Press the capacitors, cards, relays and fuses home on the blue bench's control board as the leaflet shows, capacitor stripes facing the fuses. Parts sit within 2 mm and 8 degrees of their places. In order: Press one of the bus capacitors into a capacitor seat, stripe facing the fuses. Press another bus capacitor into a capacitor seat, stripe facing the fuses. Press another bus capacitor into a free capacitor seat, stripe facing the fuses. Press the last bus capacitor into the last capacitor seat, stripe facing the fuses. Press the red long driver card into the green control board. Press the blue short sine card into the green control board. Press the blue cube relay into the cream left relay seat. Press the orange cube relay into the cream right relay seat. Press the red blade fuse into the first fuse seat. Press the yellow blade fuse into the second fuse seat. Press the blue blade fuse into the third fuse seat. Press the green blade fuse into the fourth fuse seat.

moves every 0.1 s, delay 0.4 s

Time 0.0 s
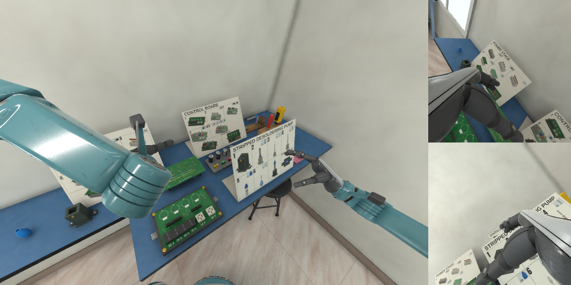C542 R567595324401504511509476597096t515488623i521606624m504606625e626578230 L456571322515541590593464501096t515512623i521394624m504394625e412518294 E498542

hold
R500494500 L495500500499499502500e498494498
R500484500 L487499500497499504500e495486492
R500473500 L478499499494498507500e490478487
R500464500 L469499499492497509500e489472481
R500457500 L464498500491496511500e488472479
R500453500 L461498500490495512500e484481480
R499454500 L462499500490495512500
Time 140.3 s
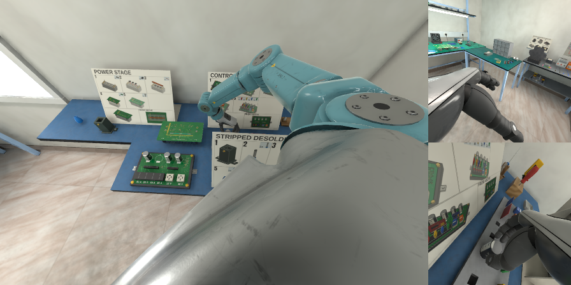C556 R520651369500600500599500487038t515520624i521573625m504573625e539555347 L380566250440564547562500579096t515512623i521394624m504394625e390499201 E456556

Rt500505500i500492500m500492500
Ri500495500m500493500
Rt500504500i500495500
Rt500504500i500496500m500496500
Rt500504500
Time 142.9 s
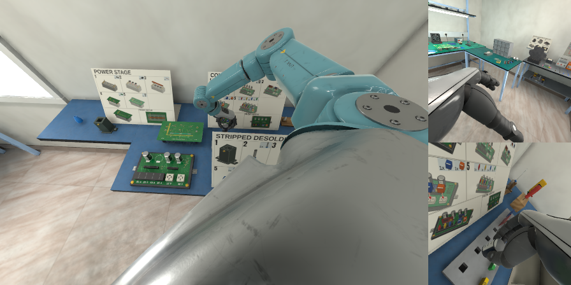C556 R514637367500600500599500515022t515527624i521565625m504565625e543546348 L380566250440564547562500579096t515512623i521394624m504394625e390499201 E456556

R463487493498471500500
R463490493498471500500
R462492493498470500500
R463493493498470500500
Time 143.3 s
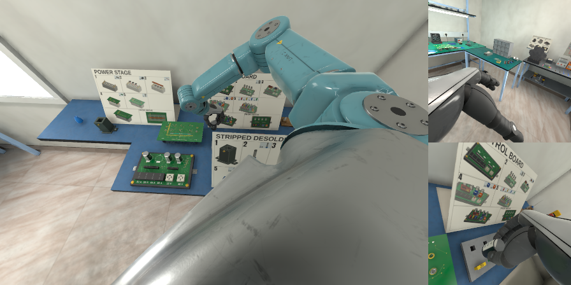C556 R498627363501600499583500556022t515527624i521565625m504565625e536540349 L380566250440564547562500579096t515512623i521394624m504394625e390499201 E456556

R463494493498471500500
R464496493498471500500
R464497493498471501500e488493497
R465497492498470501500
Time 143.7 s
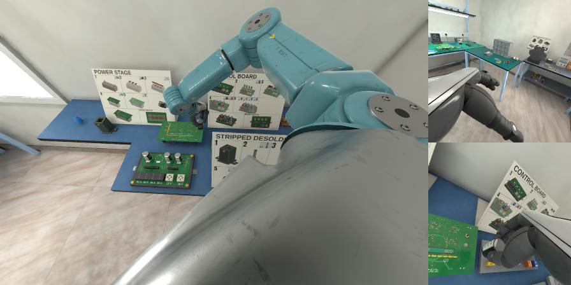C556 R482623360503600496551501586022t515527624i521565625m504565625e529537348 L380566250440564547562500579096t515512623i521394624m504394625e390499201 E456556

R465498492498470501500
R466500491498471501500
R466502490498471502500
R467504488498470502500
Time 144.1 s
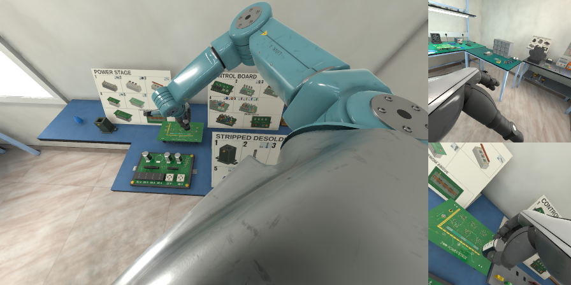C556 R466621357505600495509504600022t515527624i521565625m504565625e523534346 L380566250440564547562500579096t515512623i521394624m504394625e390499201 E456556

R469506486498470502500
R471509483499471502500
R473512481500471503500
R476516477500470504500
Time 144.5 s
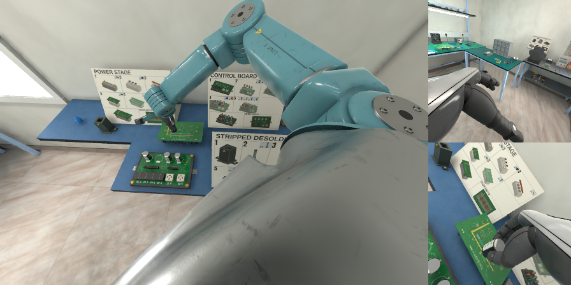C556 R451620353506600495465507593022t515527624i521565625m504565625e519533345 L380565250440564547562500579096t515512623i521394624m504394625e390499201 E456556

R480521473501471504500
R485526472501471504500e494522496
R490529474502473503500e496525496
R495531483501481502500e497527495
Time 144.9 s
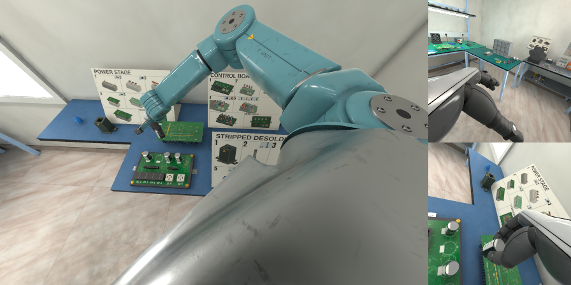C556 R438624346506600497428506569022t515527624i521565625m504565625e515536343 L380565250440564547562500579096t515512623i521394624m504394625e390499201 E456556

R498532492500489501500e500529495
R500529498500495501500
R500524500
R500514500
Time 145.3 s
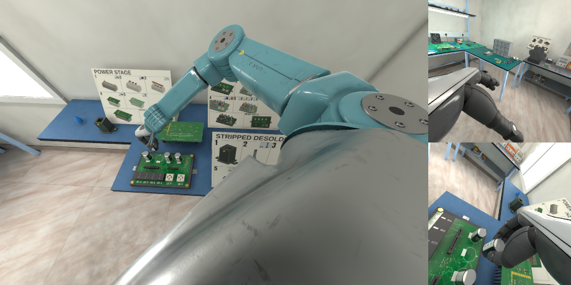C556 R431634335502600501405501532022t515527624i521565625m504565625e511544342 L380566250440564547562500579096t515512623i521394624m504394625e390499201 E456556

hold
hold
hold
R500504501
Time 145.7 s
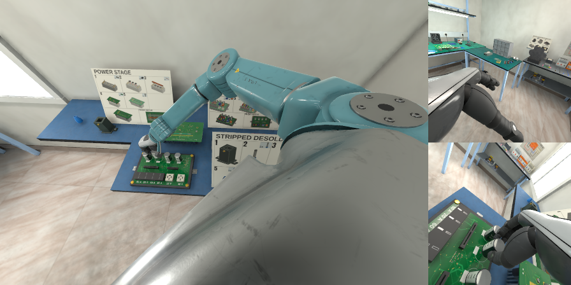C556 R430647333501600501403500522022t515527624i521565625m504565625e510554339 L380566250440564547562500579096t515512623i521394624m504394625e390499201 E456556

R501507501501501500500
R501507500
R500505500500501500500
R500504500t503516496m500494498
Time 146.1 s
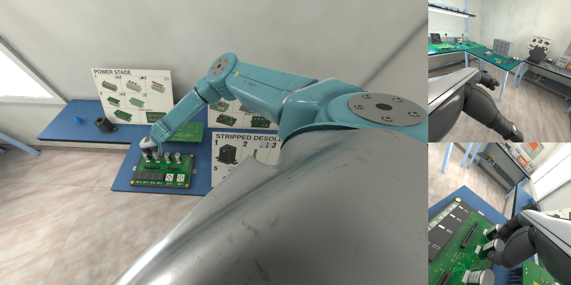C556 R430648333500600501403500522022t515527624i521565625m504565625e510555339 L380566250440564547562500579096t515512623i521394624m504394625e390499201 E456556

hold
hold
R501503500t501509498i500494499m500497499
Rt499500500i500500501m501500500
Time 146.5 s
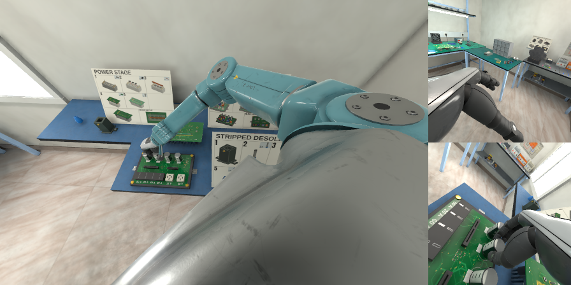C556 R430650333500600502403500524022t514527624i521565625m504565625e510558338 L380566250440564547562500579096t515512623i521394624m504394625e390499201 E456556

Rt500499500i500501500m500501500
Rt500499500i500502500m500502500
Rt500498500i500502499m500502500
Rm500502500
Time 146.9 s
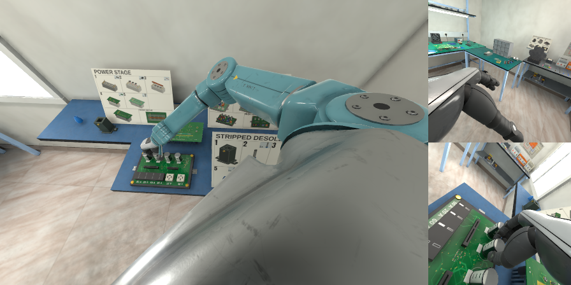C556 R430650333500600502403500524023t514527624i521565625m504565625e510558338 L380566250440564547562500579096t515512623i521394624m504394625e390499201 E456556

hold
Rt501500500i500501500m500502500
R500498500500499500500m500501500
R500496500500498500500
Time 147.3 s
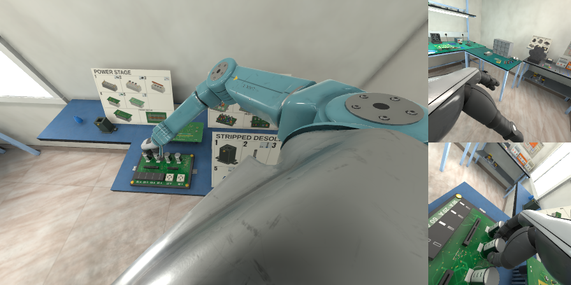C556 R431651333501600502403500524028t514524624i521567625m504567625e510558338 L380566250440564547562500579096t515512623i521394624m504394625e390499201 E456556

R500495501499498500500
R500496501499497500500i500501500
R500496501499497500500
R500495500499497501500
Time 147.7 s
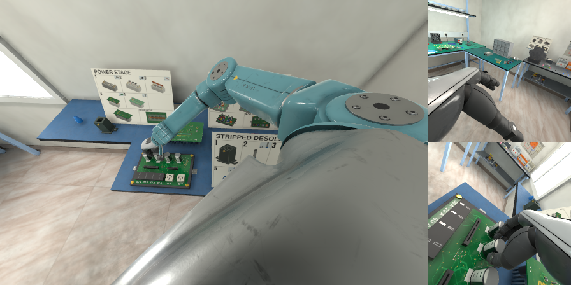C556 R431651333501600502403500523029t514524624i521568625m504569625e510558338 L380566250440564547562500579096t515512623i521394624m504394625e390499201 E456556

R501495500500497500500e504498502
R501495500500497500500e504499502
R500496500499498500500e502498502
hold
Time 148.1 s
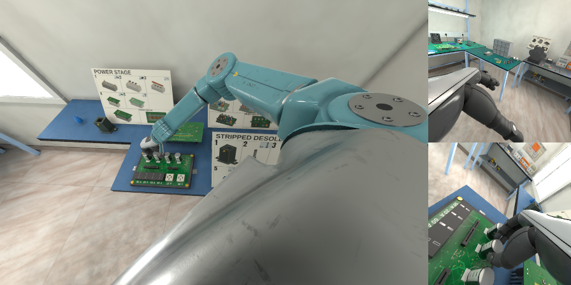C556 R431649333500600500402500519030t515524624i521569625m504569625e510555339 L380566250440564547562500579096t515512623i521394624m504394625e390499201 E456556

hold
hold
hold
R500499500t501505500i500496500m500495500
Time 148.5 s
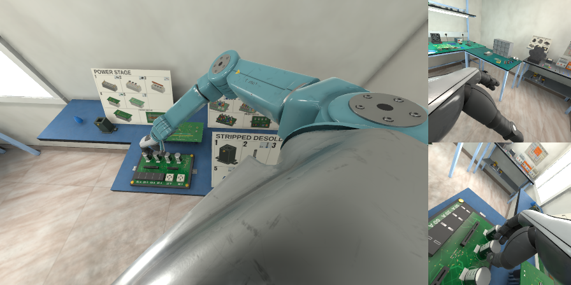C556 R431647333500600500401500515030t515524624i521569625m504569625e511554340 L380566250440564547562500579096t515512623i521394624m504394625e390499201 E456556

hold
R500499500t500505500i500496500m500495500
Rt501506498m500498499
Rt502521493i499488496m500494497
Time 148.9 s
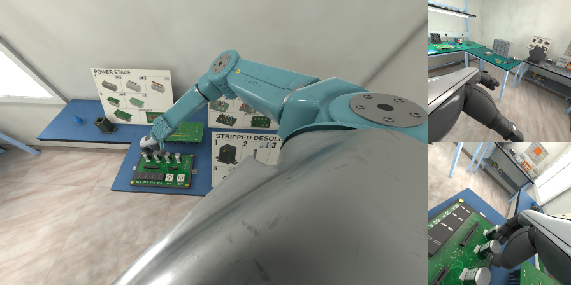C556 R431647334500600500401500515030t515524624i521569625m504569625e511554340 L380565250440564547562500579096t515512623i521394624m504394625e390499201 E456556

Rt503530489i499482494m500491496
Rt502521493i499487496m500493498
hold
Rt502518493i499489496m501493497
